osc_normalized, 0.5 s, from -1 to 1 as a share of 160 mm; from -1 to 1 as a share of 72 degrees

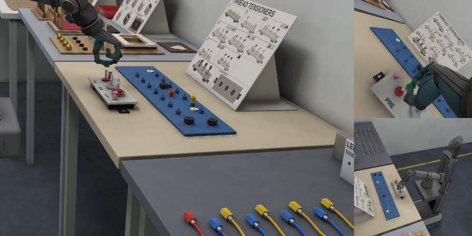R 429 69 74, 1 0 -100, 99 10 1, 4, tips 15 26 90, 15 49 91, 6 38 53. Base. Camera 35 -1536 470, 34 89 -31, 94 -33 8

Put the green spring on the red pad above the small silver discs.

[-0.004, 0.003, -0.009, -0.005, 0.002, 0.006, 1.00, 0.000, 0.000, 0.000, 0.000, 0.000, 0.000, 0.000, 0.000, 0.000, 0.000, 0.000, 0.000]
